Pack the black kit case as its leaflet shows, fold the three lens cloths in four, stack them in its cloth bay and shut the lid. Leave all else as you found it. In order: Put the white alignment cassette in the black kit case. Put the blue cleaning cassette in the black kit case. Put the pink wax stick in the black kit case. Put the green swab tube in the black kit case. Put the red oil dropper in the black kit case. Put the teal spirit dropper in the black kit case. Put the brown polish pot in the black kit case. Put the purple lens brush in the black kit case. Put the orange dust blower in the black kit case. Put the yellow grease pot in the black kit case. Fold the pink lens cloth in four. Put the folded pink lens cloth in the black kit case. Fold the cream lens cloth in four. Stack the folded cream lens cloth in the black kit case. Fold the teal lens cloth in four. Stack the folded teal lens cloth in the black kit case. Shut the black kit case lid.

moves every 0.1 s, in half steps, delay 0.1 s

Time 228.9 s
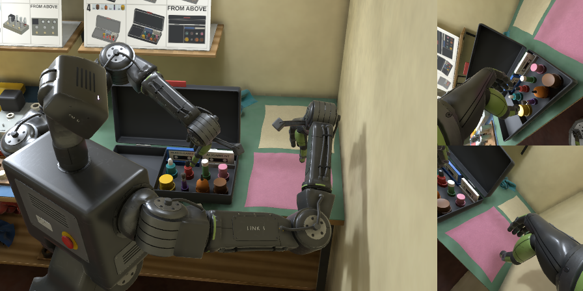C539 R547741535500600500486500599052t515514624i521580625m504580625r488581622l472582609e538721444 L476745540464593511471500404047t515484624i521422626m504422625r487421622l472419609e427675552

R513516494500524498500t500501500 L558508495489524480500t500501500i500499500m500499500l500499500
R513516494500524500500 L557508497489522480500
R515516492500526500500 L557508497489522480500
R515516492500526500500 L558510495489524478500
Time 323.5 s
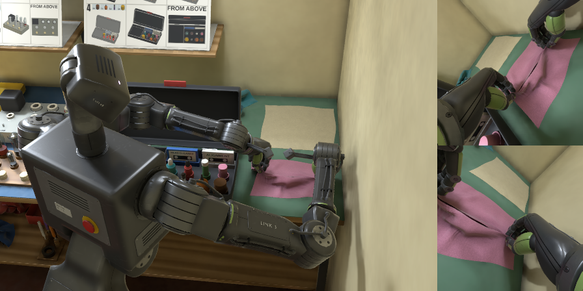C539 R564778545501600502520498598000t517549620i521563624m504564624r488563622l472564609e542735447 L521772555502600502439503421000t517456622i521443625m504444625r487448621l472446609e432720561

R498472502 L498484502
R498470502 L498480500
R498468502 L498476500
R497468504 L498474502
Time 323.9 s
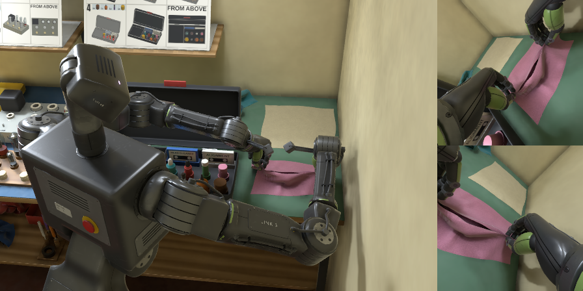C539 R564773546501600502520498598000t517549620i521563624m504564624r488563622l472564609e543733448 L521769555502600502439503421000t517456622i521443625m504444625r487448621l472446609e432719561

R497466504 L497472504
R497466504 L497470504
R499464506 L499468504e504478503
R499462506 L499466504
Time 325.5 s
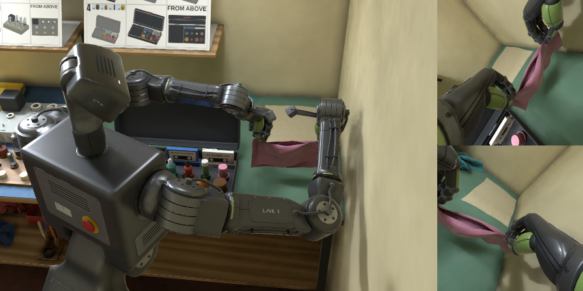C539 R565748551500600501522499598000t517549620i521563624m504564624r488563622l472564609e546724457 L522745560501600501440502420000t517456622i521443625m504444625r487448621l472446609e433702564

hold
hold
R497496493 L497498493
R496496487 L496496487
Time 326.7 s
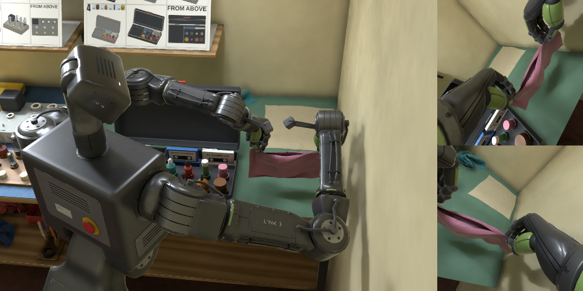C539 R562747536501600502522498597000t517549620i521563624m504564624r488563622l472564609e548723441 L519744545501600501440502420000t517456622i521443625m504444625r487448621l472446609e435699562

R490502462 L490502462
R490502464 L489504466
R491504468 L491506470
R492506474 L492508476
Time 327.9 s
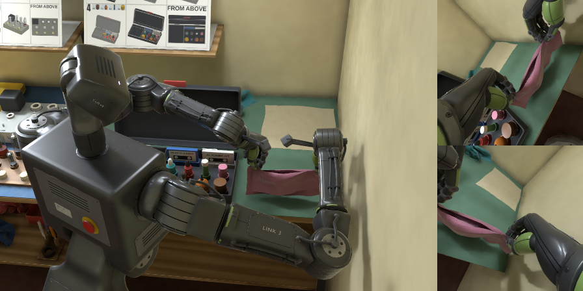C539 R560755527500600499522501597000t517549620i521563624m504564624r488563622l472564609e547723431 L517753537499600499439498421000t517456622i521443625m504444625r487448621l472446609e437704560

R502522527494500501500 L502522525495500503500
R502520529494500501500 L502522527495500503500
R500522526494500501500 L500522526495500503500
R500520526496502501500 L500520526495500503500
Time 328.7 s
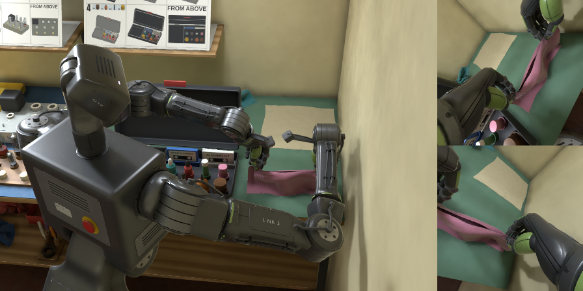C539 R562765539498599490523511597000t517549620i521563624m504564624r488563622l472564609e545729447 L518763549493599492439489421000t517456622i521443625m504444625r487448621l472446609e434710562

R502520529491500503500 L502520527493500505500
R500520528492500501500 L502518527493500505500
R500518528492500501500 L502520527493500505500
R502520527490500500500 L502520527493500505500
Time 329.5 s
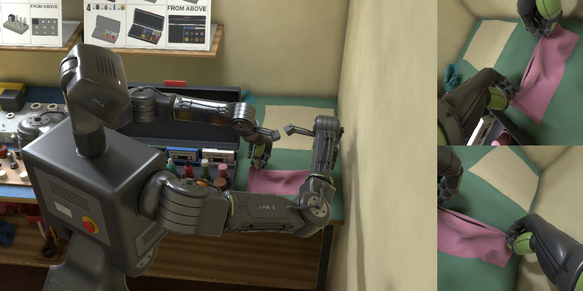C539 R564775550495597477522524595000t517549620i521563624m504564624r488563622l472564609e541730466 L520773560486597481440476423000t517456622i521443625m504444625r487448621l472446609e435714560

R499506518496500499500 L499508516498500502500
R497504516 L500504514498500502500
R498502512498500500500 L498502510
R499500506 L499500506
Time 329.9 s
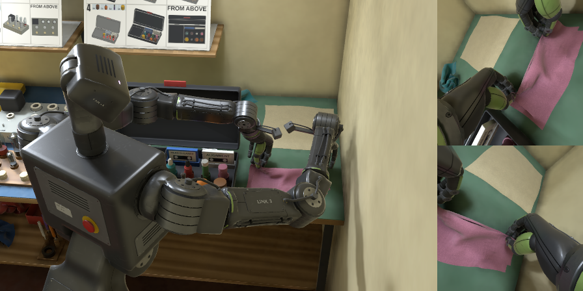C539 R564777555494596474522527594000t517549620i521563624m504564624r488563622l472564609e539729473 L521775564484596479441473424000t517456622i521443625m504444625r487448621l472446609e437714559

hold
L496498499
hold
hold
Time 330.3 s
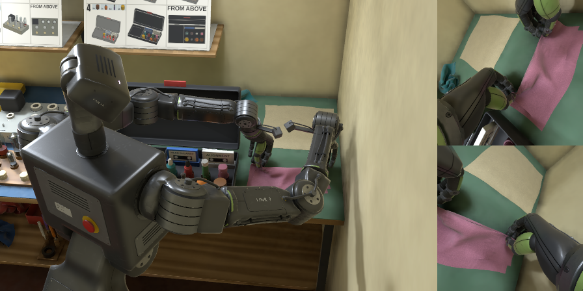C539 R564778555495596473522527594000t517549620i521563624m504564624r488563622l472564609e539728474 L521776565484596479441473424000t517456622i521443625m504444625r487448621l472446609e437714559

hold
Rt500506497m500499500 Li499510496
Rt499497501i500497500m500501501r500502500l500503500 Lt500496498i499504498m500500499r500495500l500496501
Rt499483504i500503501m500503501r500505500l500506500 Lt499509501i500496500m500493500r500489500l500490501
Rt498476504i500506501m500505501r500507500l500507500 Lt499516502i500492500m500490500r500490500l500490500
Rt499479503i500507501m500504501l500505500 Lt499518503i500491501m500490501r500491500l500490500
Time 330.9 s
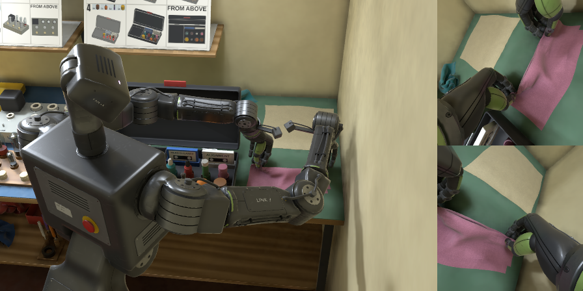C539 R564778555495596473522527594009t516541622i521563625m504566624r488566622l472568609e539728474 L521776565484596479441473424003t516459622i521441625m504441624r487441621l472439610e437714559

Lt499511502m500495501r500494500
hold
hold
Lt500499500
hold
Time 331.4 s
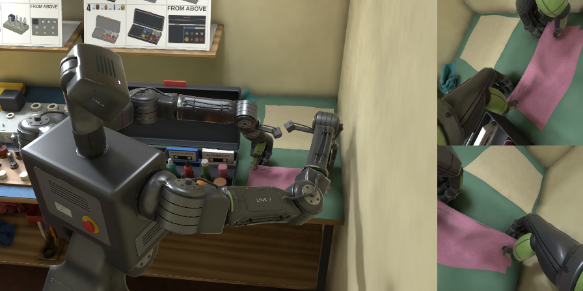C539 R564778555495596473522527594030t515524624i521569625m504569625r488570622l472571609e539728474 L521776565484596479441473424024t515473625i521433626m504434625r487433621l472432610e437714559

hold
R496494499 L498494500
R496490499502500500500 L496490499
R498482500504500501500 L494482499503500496500
R498478500506500499500r500497500l500498500 L494476499507502495500i500501500r500501500
R496474497509498497500r500499500l501500500 L493474495509502495500
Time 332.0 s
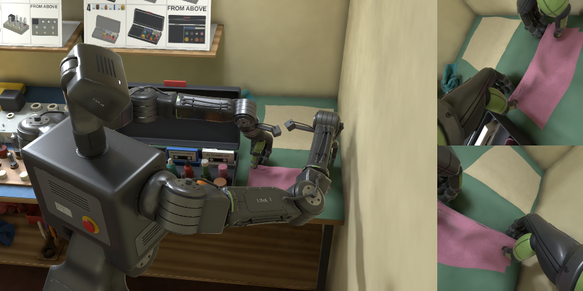C539 R564776555494597475522526594030t515524624i521569625m504569625r488570622l472571609e539728473 L520773565485597480441475424024t515472625i521433626m504434625r487433621l472432610e436713560

R495476491511498498500r500497500l500497500 L492476487509502493500t500498500m500501500r500502500l501501500
R495480481512500498500t500505500i500497500m500498500r500495500l500495500 L490482476509504491500t500499500i500501500r500501500
R494486475514500498500t500504500i500496500m500496500r500497500l500497500 L489488468512504490500t500498500r500502500l500502500
R493490467517500497500m500496500 L488492462512502490500t500494498i500504499m500502499
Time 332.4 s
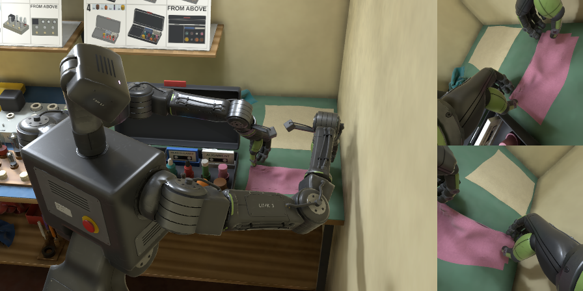C539 R564772553496599483522517596027t515526624i521567625m504568625r488565622l472567609e541729467 L519769562490599487438484424022t515471625i521435626m504434625r487435621l473433610e433712563

R492492462517500495500t500502500m500499500r500499500l500499500 L488494458512502490500t500499500i500501500m500501500r500502500l500502500
R492494464517500497500t501509498i500495499m500498499 L488496462512502490500t500495499i500503500m500502500
R493496470514500498500t500501500i500499500m500499500r500498500l500498500 L489498468509502491500t500501500i500501500m500502500e498518498
R493496481511500498500t500505499i500496499m500497499 L493498479507502495500t500496499i500502499e499518496
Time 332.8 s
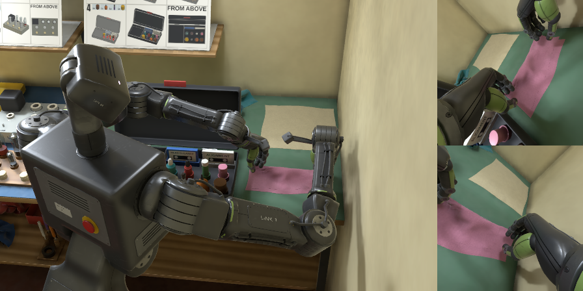C539 R563771546499600496522504597017t516532623i521563625m504565625r488564622l472566609e543732453 L518769554498600497436496424016t515467624i521437625m504436625r487437621l473435610e431712564

R494498487506500499500t499498501i500500501m500498500 L494498487505502497500t500502501i501500500m500501500
Rt500504499i500497499
Rt500498501i500501501m500499501 Li500499501
R498496500t500504499i500497499m500499500
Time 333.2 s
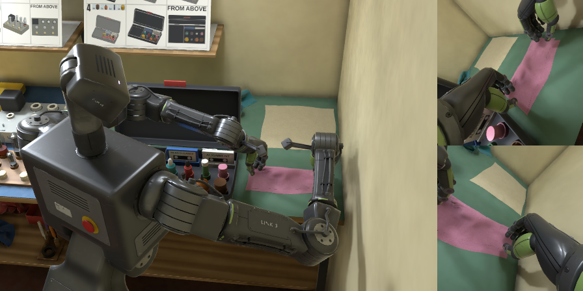C539 R562771544500600500522500598013t515533623i521561625m504563625r488563622l472565609e543733447 L517769552500600500435500424016t515469625i522437625m504437625r487437621l473435610e430715564

Rt500496501i500502500m500501500
Rt500498501i500501500m501500500
R498500500m500500501 L498500498
R498504502m500499500 L500504498
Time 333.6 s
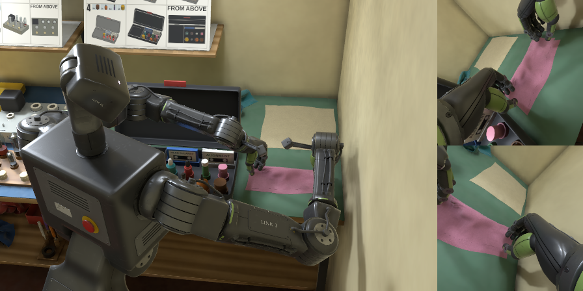C539 R562770544500600500522500598016t515531624i521562625m504563625r488563622l472565609e543733447 L517769552500600500435499424017t515469625i521437626m504437625r487437621l473435610e430715564

R497510504 L502510500
R499514504 L502514502
R501518506500500498500 L502518502500500498500
R501520508 L504520503502500498500
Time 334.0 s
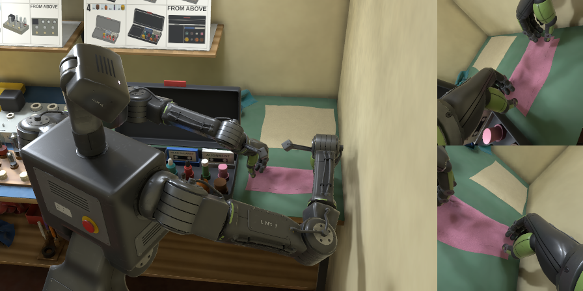C539 R563773545500600500522500598016t515531625i521562625m504562625r488563622l472565609e543734448 L518772552500600500435499424017t515469625i521437626m504437625r487437621l473435610e431716563

R499520508 L504520503
R499516506 L504516501e502522490
R500510502 L502512500500500498500e499524492
R498504502 L500506500e499520494
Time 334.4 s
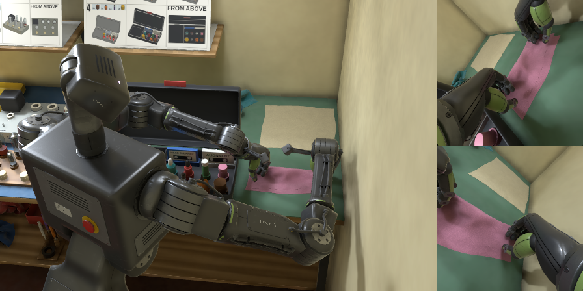C539 R563778547500600500522500598016t515531625i521562625m504562625r488563622l472565609e542736450 L520776553500600500435500424017t515469625i521437626m504437625r487437621l473435610e431719562

Re502496502
R498498500
hold
hold
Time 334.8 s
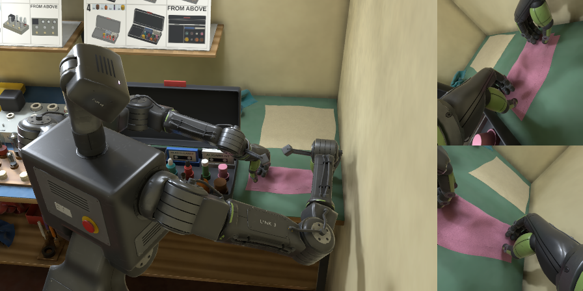C539 R563779547500600500522500598016t515531625i521562625m504562625r488563622l472565609e542735450 L520777553501600501435501424017t515469625i521437626m504437625r487437621l473435610e431722561

hold
R496498499 L496498499
L496500499
R498500500
L498500500
L498500500
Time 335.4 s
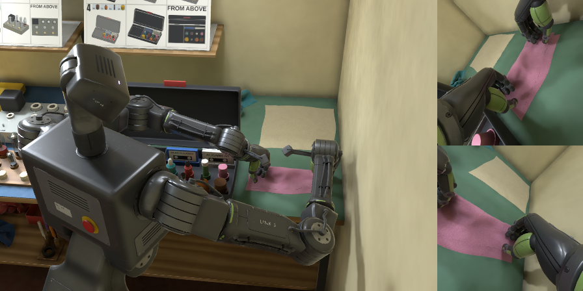C539 R563779547500600500522500598016t515531625i521562625m504562625r488563622l472565609e542735450 L520777553501600501435501424017t515469625i521437626m504437625r487437621l473435610e431722561

R496498499
R496500499 L496500499
hold
R497500495 L497500495
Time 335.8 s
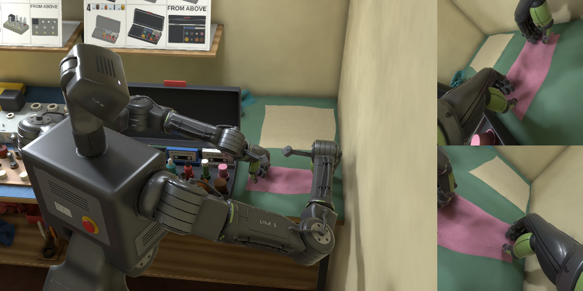C539 R563779547500600500522500598016t515531625i521562625m504562625r488563622l472565609e542736450 L520778553501600501435501424017t515469625i521437626m504437625r487437621l473435610e431722561

R497498491 L497500493
R496498487 L497500491
R496498485 L498500489
R496500487 L496500489
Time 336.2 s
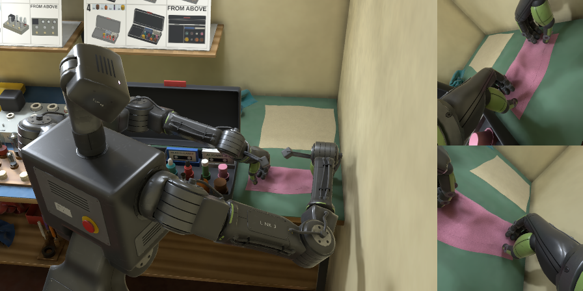C539 R563780545500600500522500598016t515531625i521562625m504562625r488563622l472565609e542736448 L520778551501600501435501424017t515469625i521437626m504437625r487437621l473435610e431722561

R496500487 L495500491
R496500487 L497500493
R496500489 L497498491
R495500491 L497498493
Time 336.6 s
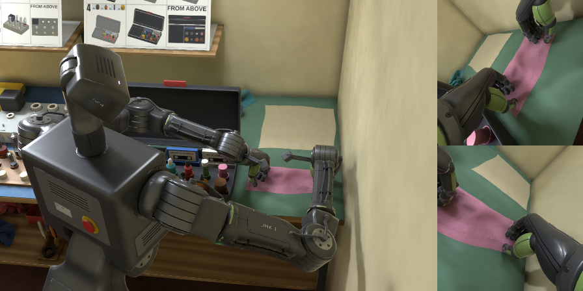C539 R563780543500600500522500598016t515531625i521562625m504562625r488563622l472565609e542736445 L519779550501600501435501424016t515469625i521437626m504437625r487437621l473435610e431723560

R497498493 L497500495
hold
R496498499
Li500501500
hold
R498498500498500500500 L498500500500500502500
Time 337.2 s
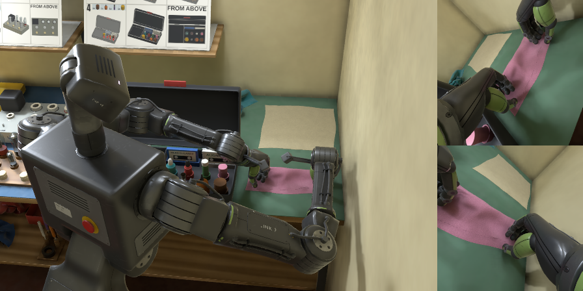C539 R562781542500600500522500598016t515531625i521562625m504562625r488563622l472565609e542736444 L519779549501600501435501424016t515468625i521437626m504437625r487437621l473435610e431723560

R498498502489500502500 L498500500493500507500t500501499i500501499
R498500502483500503500 L498500502486500510500
R498502502488500502500 L498500502489500508500
L498500500
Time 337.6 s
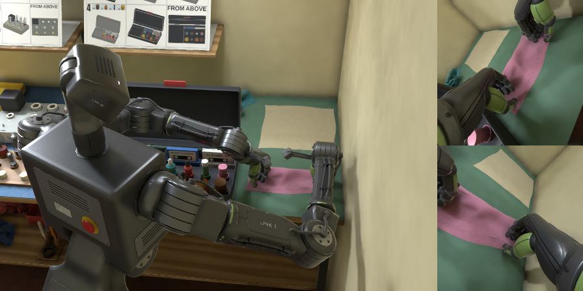C539 R563780542499600493522508597016t515531625i521562625m504562625r488563622l472565609e542735448 L519779549496600495435493424016t515469624i521438625m504438625r487437621l473435610e432723560

Lt500500501
Rm500501501
R496500497i500501501
hold
R497500493 L497500495i500500501
R498502489 L495498493
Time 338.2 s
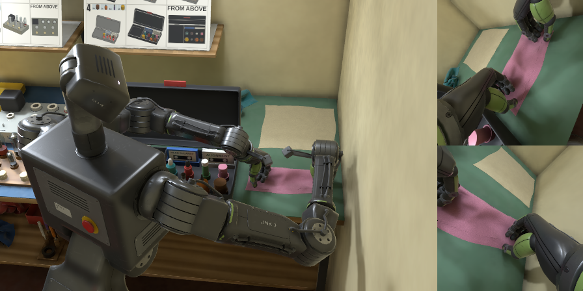C539 R562780542499600492522508597016t515531625i521562626m504562625r488563622l472565609e543735449 L519779549495600494435492424016t515469625i521438625m504438625r487437621l473435610e433723559

R496502487 L495500491
R496502485 L496500489
R497500483 L496500489
R497500483 L498500489
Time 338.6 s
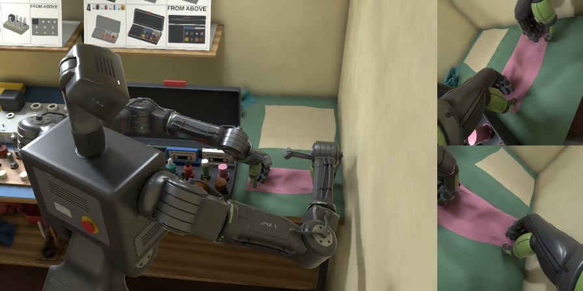C539 R562780540499600492522508597017t515531625i521563626m504563626r488563622l472565609e543734447 L519778548495600494435492424016t515469625i521438626m504438625r487437621l473435610e433723559

R496500487i500499499 L498500489i501500500
R496500489 L496500489
R496500489
R497500491i500499500 L497500495i500500499
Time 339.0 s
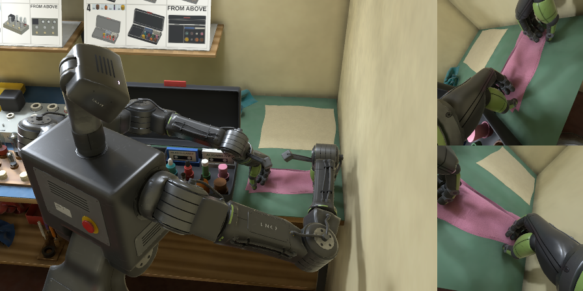C539 R562780537499600492522508597017t515531625i521562625m504563626r488563622l472565609e543734444 L519778546495600494435492424016t515469625i521438626m504438625r487437621l473435610e433723559

Rm500500499
hold
hold
Ri499500500 Li499499500
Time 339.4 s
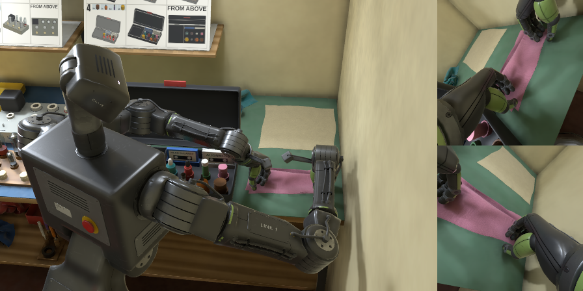C539 R562780537498600492522508597016t515531625i521562625m504563625r488563622l472565609e543734443 L519779545495600494435492424016t515469625i521438625m504438625r487437621l473435610e433723559

hold
R496496497m500500501 L498494498
R498494498i500501500 L498488500500502500500t500501500i500498501m500498501r500499500l500499500
R498490500i501501500 L496478499502504498500m500498500
R496484499502502500500t500499500m500501500r500501500l500501500 L496470501502504498500t500502500i500498501m500497500r500497500l500497500
R496478499 L498466502503508496500i500499500r500498500
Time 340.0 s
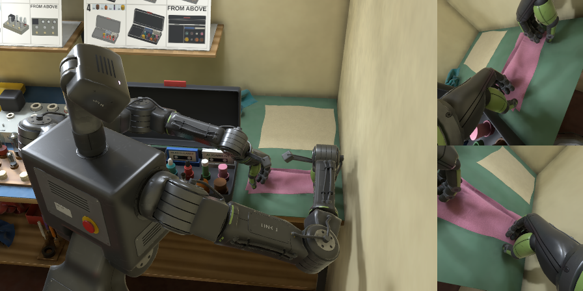C539 R562779536498600491522509597017t515531625i521563625m504563626r488563622l472565609e543734443 L519776545495600495434493426019t515470625i521435626m504436625r487436621l473434610e433722559

R496478497502500498500i500501500 L500464502503512496500t500503500i500498500m500497500r500497500l500497500
R496478497 L504468503503516496500
R496478497t500499500r500501500l500501500 L510472504502522498500t500504500i500496500m500496500r500496500l500496500
R496478497502500500500 L514478504502528498500
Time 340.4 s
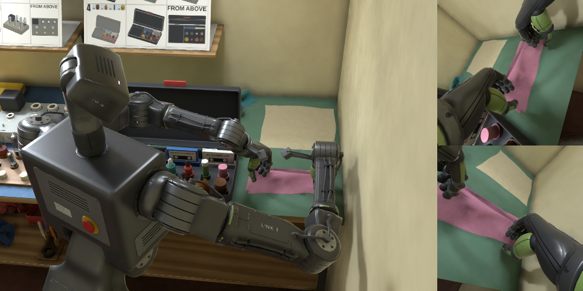C539 R562775536499600493522507597019t515530625i521564625m504564625r488564622l472566609e544733442 L520769546497600497426496432024t515473625i521434626m504433625r487433621l473431610e432719562

R496478497t500498500i500502500m500502500r500502500l500502500 L517480507503530496500t500505500i500496500m500496500r500496500l500496500
R495476493502498500500 L517482507501530496500
R494472489504496499500t500497500i500503500m500503500r500503500l500503500 L517482507501532496500t501504500i500496500m500496500r500496500l500496500
R491470482504494499500 L517484507501532496500e501486504
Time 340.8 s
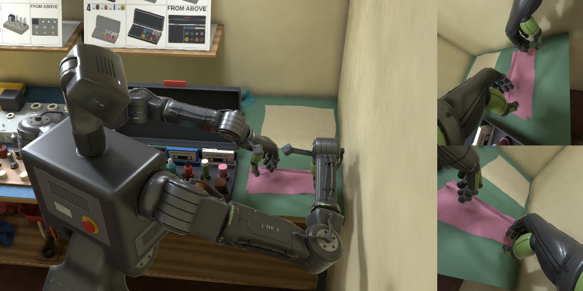C539 R561771535499600494522506597022t515528625i521565625m504565625r488566622l472568609e544731441 L524766547498600499413498451033t514478625i521429626m504429625r487429621l473427610e431717563

R490468476504492499500t500496500i500503500m500504500r500504500l500504500 L517486505501532496500t500504500i500496500m500496500r500496500l500496500
R490466474504492499500 L522490503501532496500
R490466474504492501500t500496500i500504500m500505500r500504500l500504500 L526494502501530496500t500504500i500496500m500497500r500496500l500496500
R490468474502490500500m500503500 L530500503501530496500
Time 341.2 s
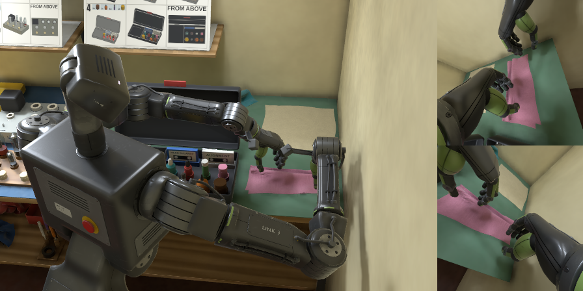C539 R560764530500600498516502599030t515524625i521569625m504569626r488570622l472572609e545728435 L529763548500600500404500473041t515481625i521425626m504425625r487424621l472422610e431715564

R490468474502490498500t500495500i500505500m500504500r500505500l500504500 L532504503500532498500t500504500i500497500m500497500r500497500l500497500
R486468472502490500500t500495500i500505500m500504500l500504500 L532508501500532498500r500498500
R486470472502490500500t500495500i500505500m500504500r500504500l500505500 L533508499500532498500t500503500i500497500m500497500r500497500l500497500e531496469
R488474474500492500500t500495500i500505500m500505500r500505500l500505500 L528506500500528498500e534496467
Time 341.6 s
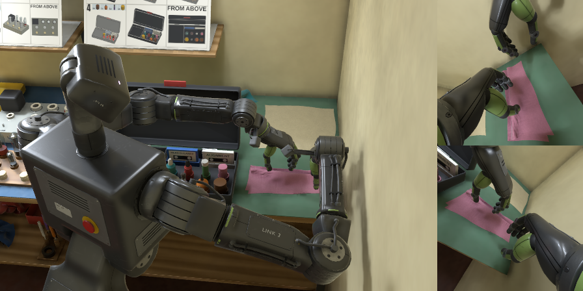C539 R558758525500600500509500600040t515519625i521574625m504574626r488575622l472577610e546724428 L537765549501600499400501496048t515485625i521422626m504421625r487421621l472419610e435715559

R488478476500492500500t500496500i500504500m500504500r500505500l500505500 L524502502502524498500t500502500m500498500e530496466
R491482482500494500500m500503500 L516504501502518498500e525498472
R493488491 L508500499500512498500e517496480
R495494495 L502498500
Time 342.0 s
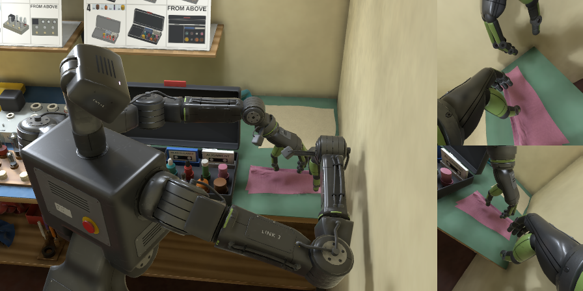C539 R556754520500600500504500600049t514515625i521579625m504579626r488580622l472582610e546721424 L542766549501600500401501512052t515487625i521420626m504419625r487419621l472417610e441714553

hold
hold
L496498497
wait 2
L496500499
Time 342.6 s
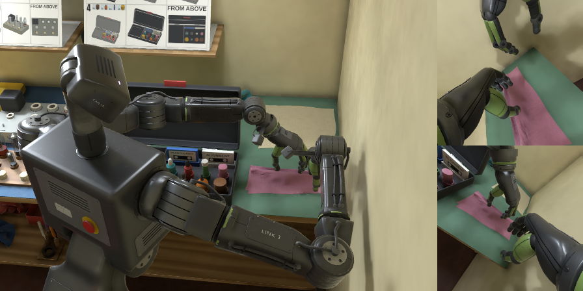C539 R556754520500600500504500600049t514515625i521579625m504579626r488580622l472582610e546720423 L542766549501600499401501514053t515487625i521420626m504419625r487419621l472417610e442714552

L496506499
R498498500500498500500 L496514499
L496520501i500499500r500499500
L498526502
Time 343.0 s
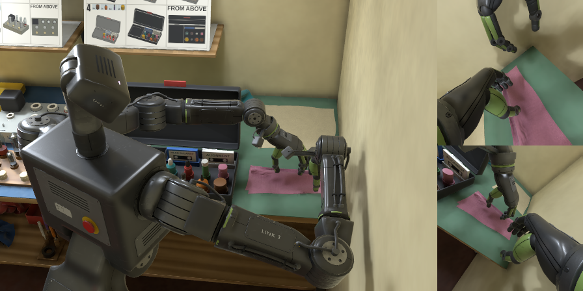C539 R556754520500600500503500600049t514515625i521579625m504579626r488580622l472582610e546720423 L542769549501600499401501514053t515487625i521420626m504419625r487419621l472417610e442715552

R496496499 L498530500
L496528499502500498500
L496524501
L496516501
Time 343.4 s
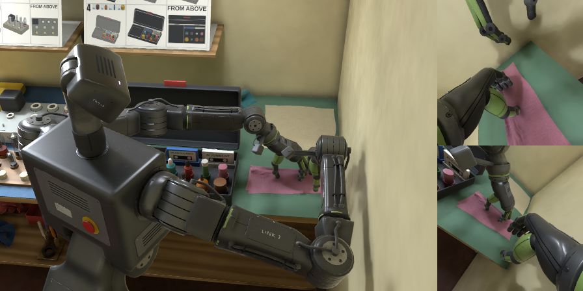C539 R556754520500600500503500600049t514515625i521579625m504579626r488580622l472582610e546720423 L542776550502600500401502514053t515487625i521419626m504419625r487418621l472417610e443718550

L496508499
L496502499
hold
hold
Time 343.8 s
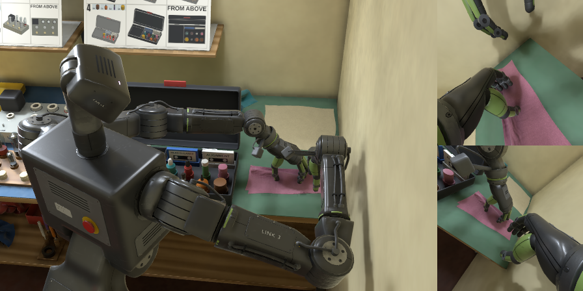C539 R556754520500600500503500600049t514515625i521579625m504579626r488580622l472582610e546720423 L542778550502600500401502514053t515487625i521419626m504419625r487418621l472417610e443720549

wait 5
L494498497
L494502497
L496506499
L498506502
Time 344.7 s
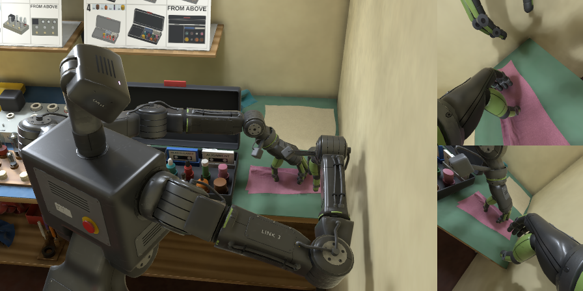C539 R556754520500600500503500600049t514515625i521579625m504579626r488580622l472582610e546720423 L542778550502600500401502514053t515487625i521419626m504419625r487418621l472417610e443720549

L498504500
L496506499
hold
hold
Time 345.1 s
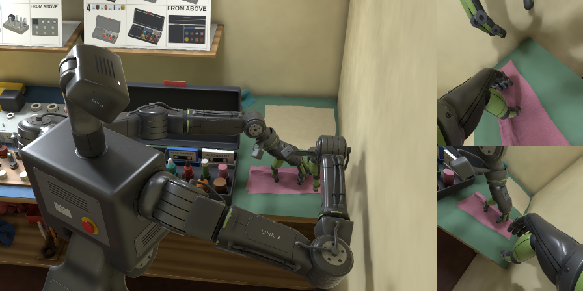C539 R556754520500600500503500600049t514515625i521579625m504579626r488580622l472582610e546720423 L542779550502600500401502514054t515488625i521419626m504419625r487418621l472417610e443721548

L496508499
hold
Lt501499500
hold
Lt501498500m500499500
hold
Lt502498500
hold
L496506499500500500500m501499500
L496506499500500502500i500500499
Lt502498500
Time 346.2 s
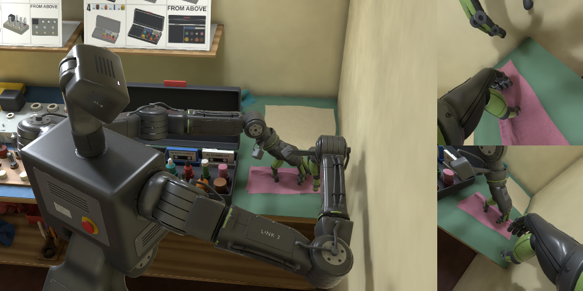C539 R556754520500600500503500600049t514515625i521579625m504579626r488580622l472582610e546720423 L542779550501600501401501514054t515488624i521419626m504419625r487418621l472417610e444720548

R498498500 Lt500487500i500512500m500512500r500512500l500510500
Lt500496500i500502500m500501500r500506500l500505500
Lt500491499i500503500m500502500r500505500l500504499
Lt501488498i500504499m500502499r500503500l500503499
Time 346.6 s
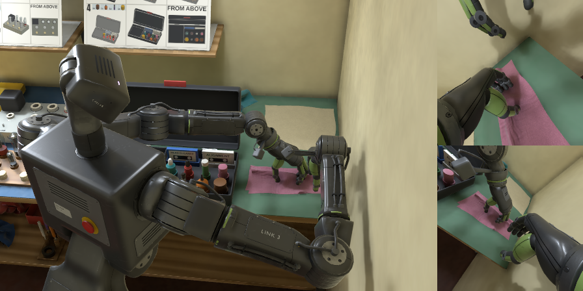C539 R556754520500600500503500600049t514515625i521579625m504579626r488580622l472582610e546720423 L542779550501600500401500514044t515484625i521425625m504424625r487426622l472424610e444720547

hold
Lt501492499
L494506501t500495500i500506500m500503500r500503500l500503500
L492506501t500497500r500503500
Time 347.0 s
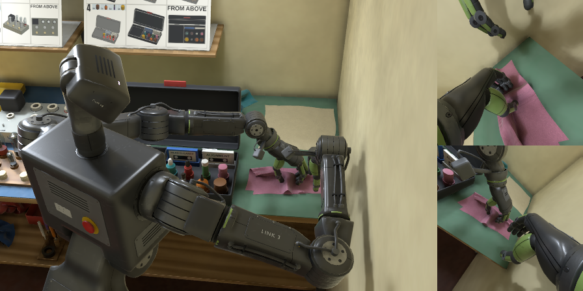C539 R556754520500600500503500600049t514515625i521579625m504579626r488580622l472582610e546720423 L543779550501600500401501514033t516473623i521426625m504426624r487428622l472426609e444720547

L492508501t500497500i500506500m500503500l500503500
L492508501t500497499i500507499m500503500r500503500l500503500
hold
Lt500497499m500502500r500502500l500502500
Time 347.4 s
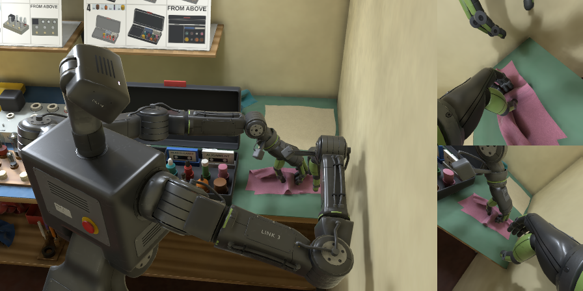C539 R556754520500600500503500600049t514515625i521579625m504579626r488580622l472582610e546720423 L543779549502600500401502514027t516470623i521428625m504429624r487432622l472430609e444721547

Lt500498500i500505500
Lr500501500l500501500
Li500505499m500502500r500501500l500501500
Lt500499500i500505499r500502500l500502500
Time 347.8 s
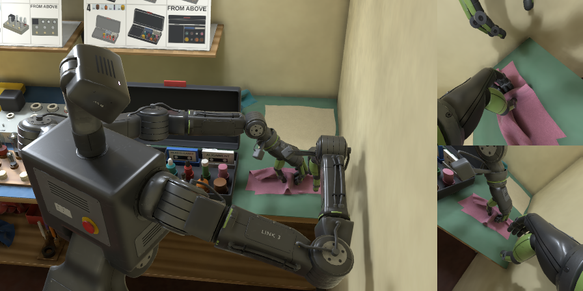C539 R556754520500600500503500600049t514515625i521579625m504579626r488580622l472582610e546720423 L543779549502600500401502514022t516468622i521430625m504431624r487433621l472431609e444721547

Lt500501501
L492508501t500502501i500503501
Lt500503501i500502501r500501500l500501500
Lm500501501r500502500l500502500
Lt500503501
